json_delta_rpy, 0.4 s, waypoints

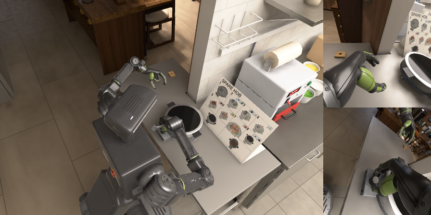R 313 181 56, -1 1 -100, 26 97 1, 22, tips 15 27 124, 24 65 126, 6 64 125, -11 43 56, -22 41 51. L 460 472 111, 0 -74 -67, -100 -1 1, 62, tips 15 -8 125, 23 -85 125, 6 -86 125, -10 -40 66, -22 -40 59. Base. Camera -133 -484 1205, 35 54 -76, 85 -52 2

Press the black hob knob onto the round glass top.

{"right": {"position": {"x": 0.0, "y": 0.0, "z": -6.0}, "rotation": {"roll": 0.3, "pitch": -0.1, "yaw": -0.2}, "grip": 0.07, "thumb": {"thumb_x": 2.3, "thumb_y": 15.1, "thumb_z": -4.1}, "index": {"index_x": -1.4, "index_y": -10.0, "index_z": -2.9}, "middle": {"middle_x": -0.2, "middle_y": -5.6, "middle_z": -2.7}, "ring": {"ring_x": -0.2, "ring_y": 0.3, "ring_z": -0.3}, "little": {"little_x": 0.8, "little_y": -0.9, "little_z": 0.8}}, "left": {"position": {"x": -0.6, "y": 0.0, "z": 0.6}, "grip": 0.66, "thumb": {"thumb_x": 0.1, "thumb_y": 0.5, "thumb_z": 0.0}, "index": {"index_x": 0.0, "index_y": 0.2, "index_z": 0.0}, "middle": {"middle_x": 0.0, "middle_y": 0.2, "middle_z": 0.0}, "little": {"little_x": 0.7, "little_y": -0.1, "little_z": -0.4}}, "base": {"forward": 0.0, "left": 0.3, "turn_left": 0.0}}
